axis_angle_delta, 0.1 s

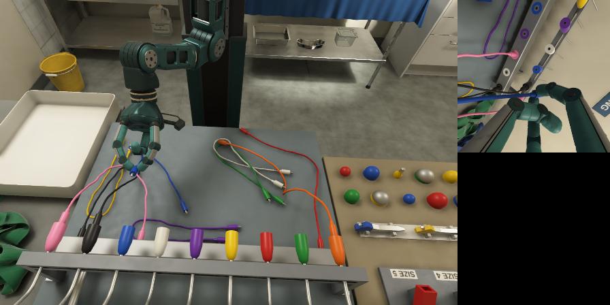R 494 -136 1040, 92 1 -40, 40 0 92, 21, tips 0 30 106, 11 6 150, -12 7 150. Base. Camera 820 68 1526, -61 0 -79, -3 100 3

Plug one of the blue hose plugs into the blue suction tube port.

position: 3.0 0.1 -2.2; rotation: -0.01 1.00 0.00 9.6; gripper: 1.7; index: -2.0 -1.2 -1.4; middle: 2.1 -1.2 -1.5
base: 0.0 0.0 0.0
